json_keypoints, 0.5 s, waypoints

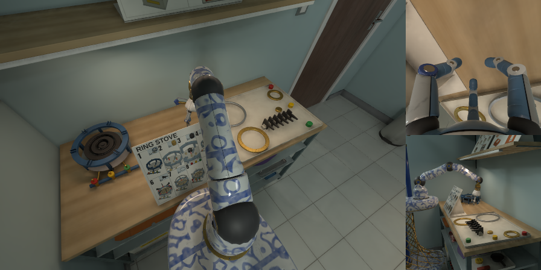R 597 -121 897, -14 22 -97, 50 -82 -26, 50, tips 0 -33 147, 29 16 147, -28 16 146. Base. Camera 7 118 1600, 55 -28 -79, -46 -89 0
{"arm": {"points": [614.4, -146.7, 1012.5, 579.7, -91.8, 905.7, 614.6, -149.4, 887.6], "thumb": [0.0, -32.9, 146.7], "index": [28.6, 16.3, 146.5], "middle": [-28.4, 16.2, 146.5]}, "base": [0.0, 0.0, 0.000]}

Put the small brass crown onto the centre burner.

{"arm": {"points": [614.3, -147.3, 1012.4, 579.5, -92.1, 905.8, 614.7, -150.0, 887.4], "thumb": [0.0, -33.2, 146.8], "index": [28.9, 16.1, 146.3], "middle": [-28.7, 16.0, 146.2]}, "base": [-3.3, -131.9, -0.001]}
